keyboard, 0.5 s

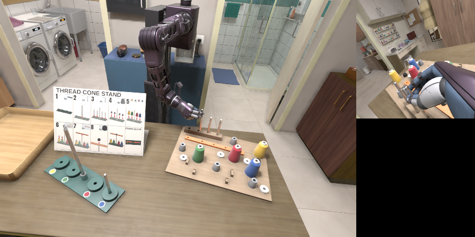R 148 521 726, 89 41 19, 21 0 -98, 5, tips 12 30 105, 20 47 106, 5 47 105, -8 35 51, -18 34 46. Base. Camera 1516, 5 61 79, 100 -7 0

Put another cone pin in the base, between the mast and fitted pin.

> r3 x5 thumb 1 0 0 ring 0 1 -1 little -1 1 -2
